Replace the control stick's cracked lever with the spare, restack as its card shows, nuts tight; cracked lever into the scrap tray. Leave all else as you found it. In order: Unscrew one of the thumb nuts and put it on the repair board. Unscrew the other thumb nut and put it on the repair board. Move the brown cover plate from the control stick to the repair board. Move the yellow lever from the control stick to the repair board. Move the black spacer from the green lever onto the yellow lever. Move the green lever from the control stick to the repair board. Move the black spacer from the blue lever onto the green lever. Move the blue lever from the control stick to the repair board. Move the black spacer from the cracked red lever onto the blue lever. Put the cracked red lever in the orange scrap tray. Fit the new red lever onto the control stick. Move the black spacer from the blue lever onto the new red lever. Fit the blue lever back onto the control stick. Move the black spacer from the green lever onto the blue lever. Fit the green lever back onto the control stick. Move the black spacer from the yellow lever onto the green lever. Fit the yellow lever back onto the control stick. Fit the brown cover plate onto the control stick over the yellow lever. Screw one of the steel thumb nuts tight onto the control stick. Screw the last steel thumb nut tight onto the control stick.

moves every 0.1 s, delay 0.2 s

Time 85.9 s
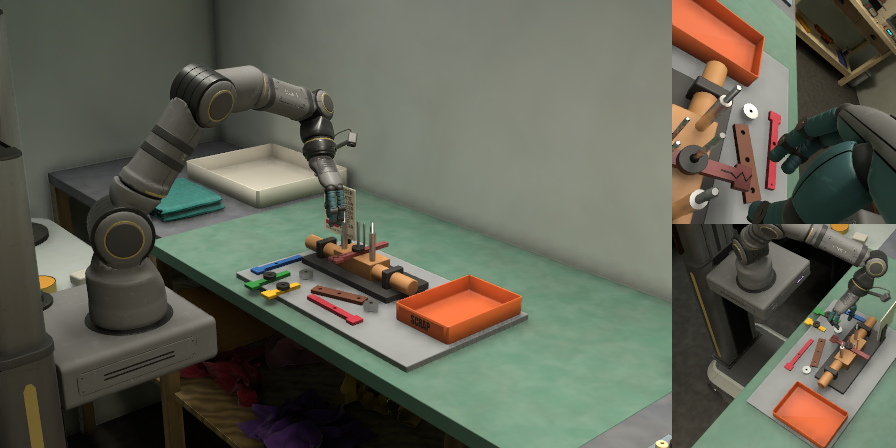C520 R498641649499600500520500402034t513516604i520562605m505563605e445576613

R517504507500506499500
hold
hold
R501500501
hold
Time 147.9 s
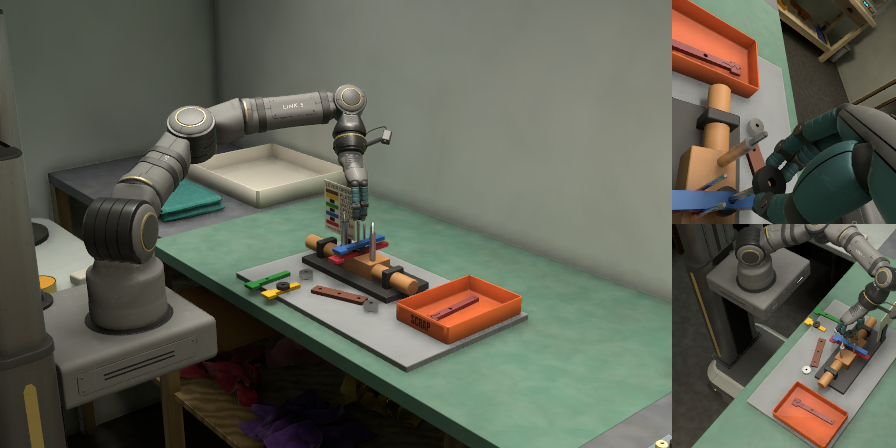C520 R509640651500600500505500400019t512523604i520554605m505554605e431601651

R500505500
R500506499
hold
R500502499
R500501500
R500501501
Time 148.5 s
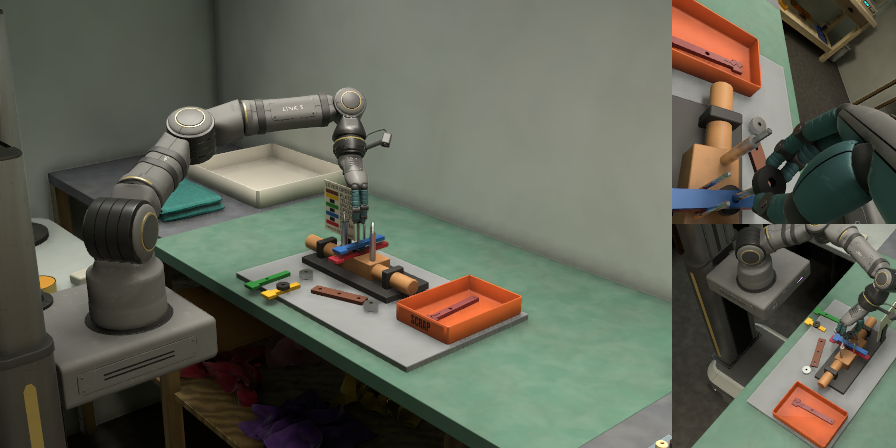C520 R509642651500600500505500400019t512523604i520554605m505554605e431602652

hold
R501501500
hold
R501501499
R501501499
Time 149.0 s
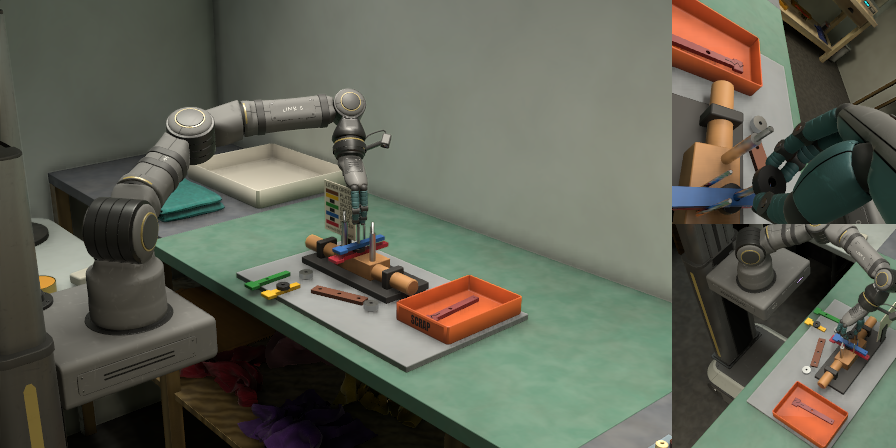C520 R509642652500600500505500400019t513523604i520554605m505554605e431602652

hold
hold
R500500500
hold
hold
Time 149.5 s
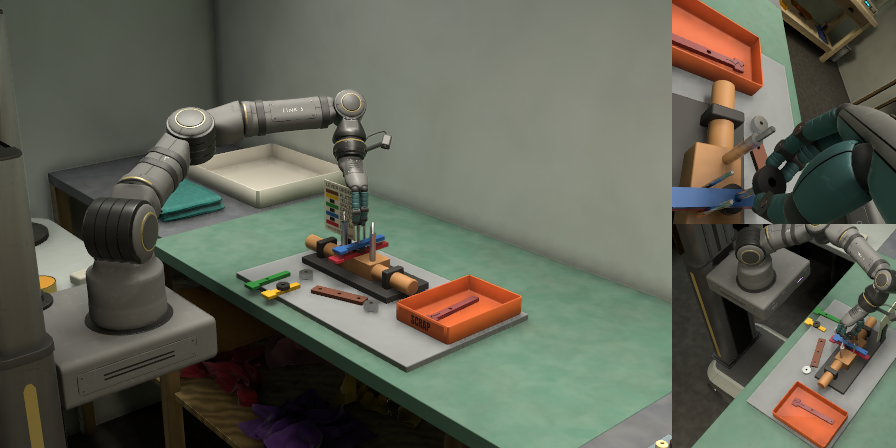C520 R509643651500600500505500400019t512523604i520554605m505554605e431602652

hold
R501506499
R501513499
R500520499
R500523500t501507498i500496499m500498499
R500521500t501502500i500499500m500499500
